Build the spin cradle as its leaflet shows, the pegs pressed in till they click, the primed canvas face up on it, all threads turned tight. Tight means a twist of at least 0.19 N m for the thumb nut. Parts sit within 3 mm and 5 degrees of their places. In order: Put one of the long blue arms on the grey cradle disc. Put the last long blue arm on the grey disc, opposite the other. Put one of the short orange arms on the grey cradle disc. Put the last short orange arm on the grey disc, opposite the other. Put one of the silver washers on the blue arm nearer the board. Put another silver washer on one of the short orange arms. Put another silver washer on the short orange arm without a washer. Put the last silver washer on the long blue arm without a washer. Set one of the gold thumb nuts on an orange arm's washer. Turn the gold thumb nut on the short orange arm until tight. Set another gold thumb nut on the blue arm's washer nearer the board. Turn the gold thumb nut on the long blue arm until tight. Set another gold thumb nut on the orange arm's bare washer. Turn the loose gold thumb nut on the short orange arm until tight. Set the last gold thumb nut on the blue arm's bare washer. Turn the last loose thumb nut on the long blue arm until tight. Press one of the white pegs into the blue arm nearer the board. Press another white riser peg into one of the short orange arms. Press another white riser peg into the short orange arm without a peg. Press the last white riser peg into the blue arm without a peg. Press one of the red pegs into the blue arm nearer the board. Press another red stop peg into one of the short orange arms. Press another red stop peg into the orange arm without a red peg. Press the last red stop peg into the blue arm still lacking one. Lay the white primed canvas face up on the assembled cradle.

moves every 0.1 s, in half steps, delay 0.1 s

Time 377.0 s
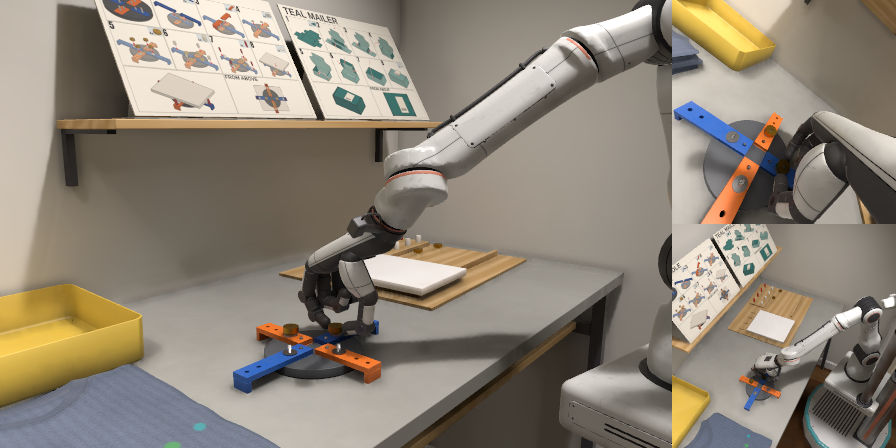C510 R501582463500600500426500567016t524540654i524592657m509562605r486557594l469556584e618465446

Rt500505500i501495500
Ri501494499
Rt500498500i501494500
Rt500498500i500499500
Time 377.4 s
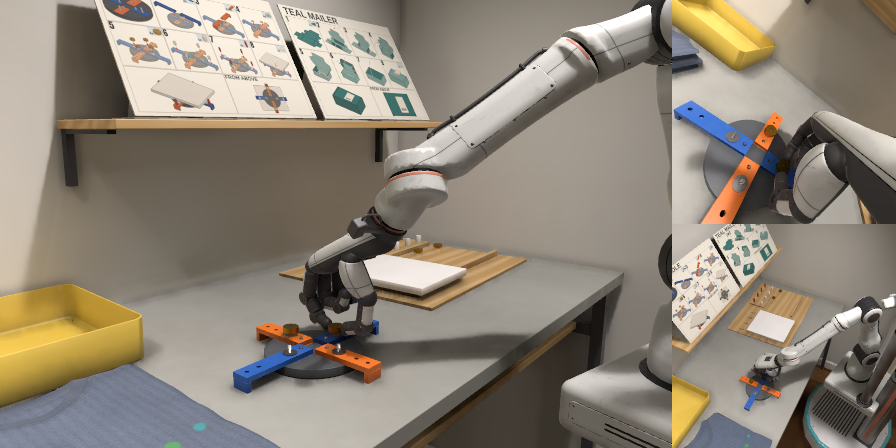C510 R501582463500600500426500567011t524543655i525587657m509562605r486557594l469556584e618465446

Rt501509496i501491495m500500498r500500498l501500498
Rt502520491i503482489m500499495r500500496l501501496
Rt503525489i505477486r500500496
Rm500500495r500500496l501501496
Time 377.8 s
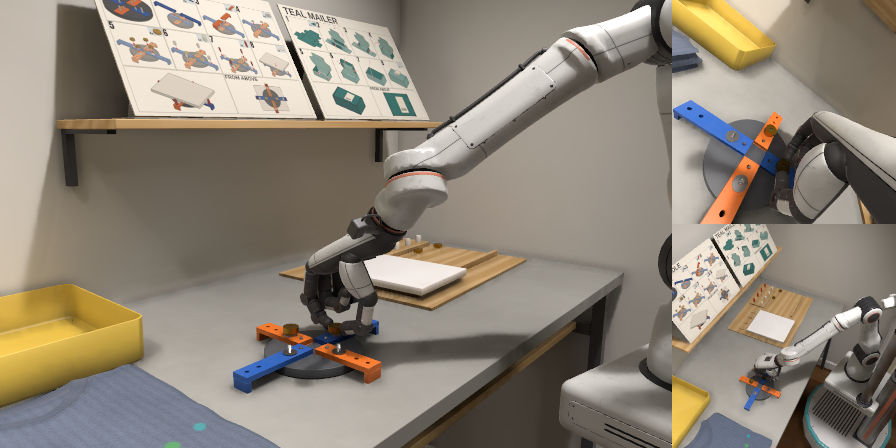C510 R501582463500600500426500567006t524546653i525585655m509561601r486557590l470557581e618465446

Rt504524490i505477488m500500495r500500496l501501497
Rm500500496r500500496l500501497
Rm500500496r500501496l500500497
Rt504524489i505477487m500500496r499501496l500501497
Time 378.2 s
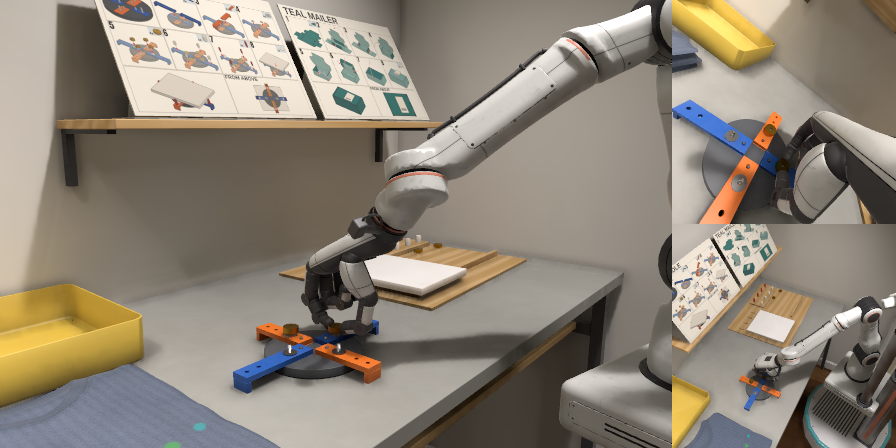C510 R501582463500600500426500567006t523546654i525584656m509561595r486558585l470558577e618464446

R499498498500502500500m500500496r499501496l500501497
R499498498500510500500m500501496r499501497l500501497
R501500497500520500500
R501502497500524500500m500502498r500502498
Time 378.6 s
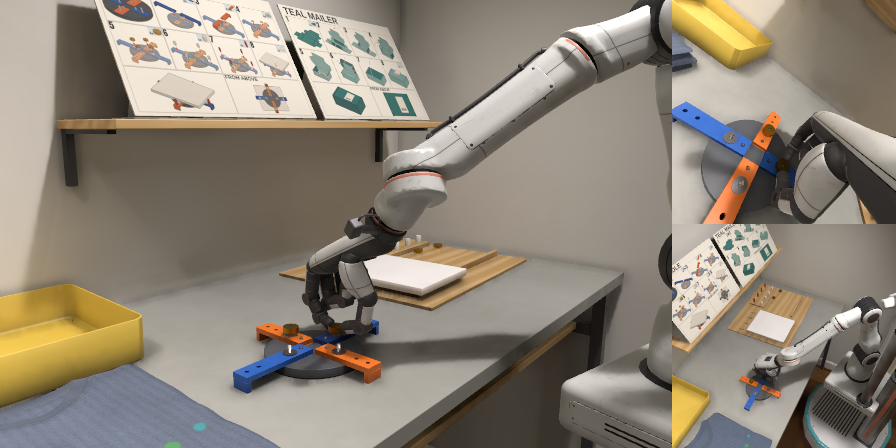C510 R501582463500600500430500571006t522546654i525584656m509562591r486559581l469559573e617465446

R501502497500524500500
R501502497500524500500
R499502498502524499500
R499502498502524499500
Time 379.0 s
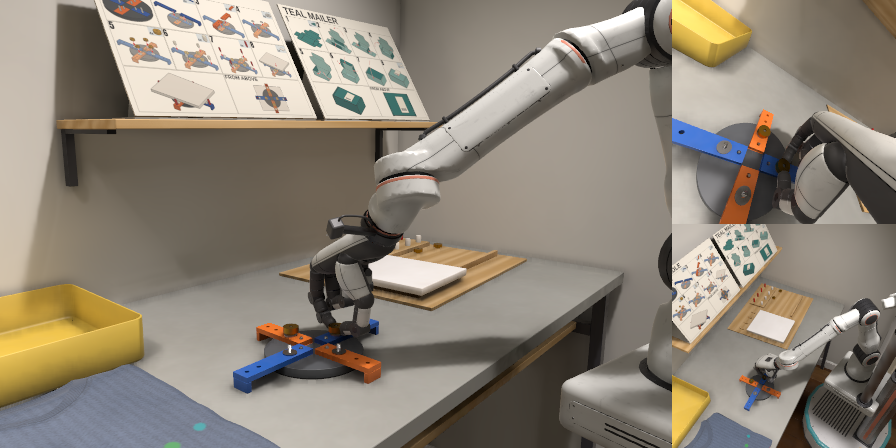C510 R501582463500600499444500583006t521547653i525584655m509564589r486560580l469559573e614466445

R501500497500526500500
R499500498500526500500t508523489i504478488r500501499
R499502498501524497500
R499500498501524497500
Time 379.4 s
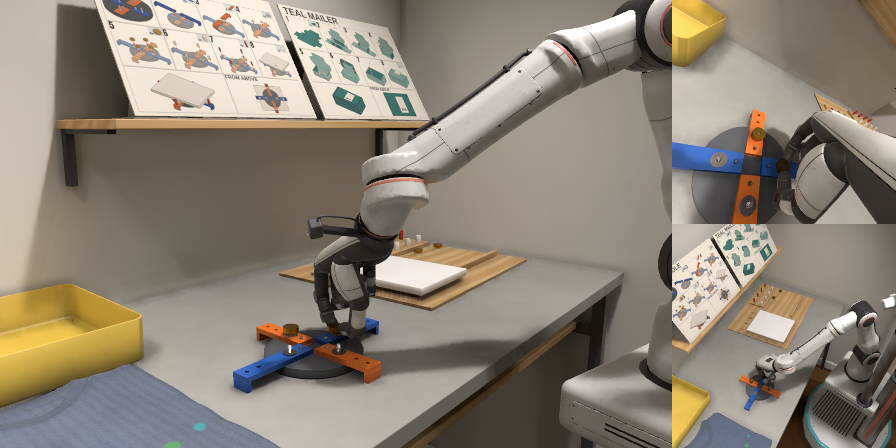C510 R502582463499600500462500593006t520547653i530584656m509564589r486561579l469559573e609468443

R496500497500524500500
R496500497500524500500t509523489
R496500497501524497500
R497500499501524497500
